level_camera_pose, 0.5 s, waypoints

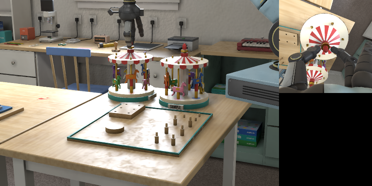R -46 309 2072, 1 100 5, 19 -5 98, 32, tips 0 -28 175, 30 122 160, 0 27 178, -30 123 158. Base. Camera 575, 0 26 97, 100 1 0
R489577768501600505519495598032t500500500i500500500m500500500r500500500 B500500500

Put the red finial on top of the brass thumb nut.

R489570767501600505519495598055t500487500i500504497m500513500r500502499
